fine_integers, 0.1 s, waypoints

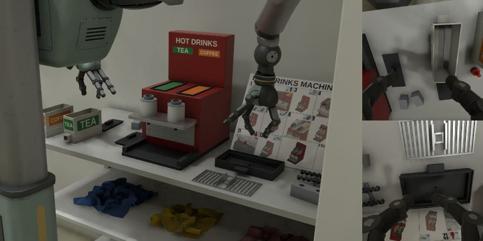R 524 -319 149, -2 3 -100, -6 100 3, 25, tips 0 -22 145, 23 103 129, 0 21 146, -23 103 129. L 441 319 184, 4 -5 -100, 10 99 -5, 67, tips 0 43 145, 23 -102 129, 0 -42 146, -23 -103 129. Base. Camera -630 -861 576, 77 56 -30, 59 -81 2
52429,-31902,14900,985,-31245,-535,2510,0,-2223,14485,2303,10252,12917,0,2057,14649,-2303,10251,12917,44053,31904,18412,1580,30928,-789,6746,0,4337,14473,2303,-10217,12933,0,-4180,14629,-2303,-10261,12913,0,0,0

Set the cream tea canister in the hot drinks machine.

52401,-31921,14825,1120,-31188,-450,2478,0,-2232,14488,2303,10256,12911,0,2066,14603,-2303,10256,12912,43665,35747,15355,21,31369,-159,6810,0,4348,14472,2303,-10133,12984,0,-4215,14631,-2303,-10262,12953,7,-62,-2
